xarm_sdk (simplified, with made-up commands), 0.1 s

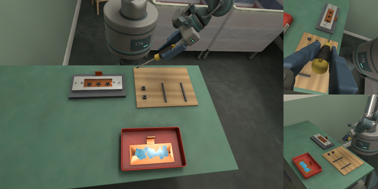R 455 -77 180, -21 -57 -80, -93 36 -1, 31. Base. Camera 818 -426 604, -41 33 -85, 47 88 11
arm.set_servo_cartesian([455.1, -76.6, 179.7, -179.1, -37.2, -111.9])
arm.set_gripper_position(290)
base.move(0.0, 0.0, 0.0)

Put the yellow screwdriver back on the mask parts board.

arm.set_servo_cartesian([460.5, -38.8, 144.4, -179.4, -51.2, -110.7])
arm.set_gripper_position(2)
base.move(0.0, 0.1, 0.0)
